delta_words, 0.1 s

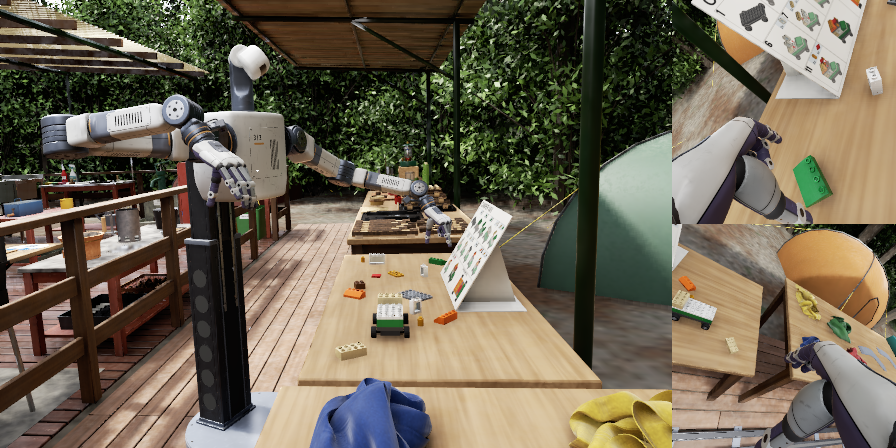R -233 112 1110, 0 100 0, 88 0 -48, 96, tips 15 -12 123, 21 106 124, 4 106 125, -13 107 122, -28 104 102. L 383 384 1951, 0 100 0, -66 0 75, 64, tips 15 7 124, 15 -101 125, 6 -43 74, -10 -41 66, -21 -39 60. Base. Camera 468, -1 15 99, 100 4 0

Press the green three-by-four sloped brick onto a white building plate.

R right 0 L right 1 down 21 away 2 tipaway 0 close 7t500495500i500506500m500500500r500500500l500501499
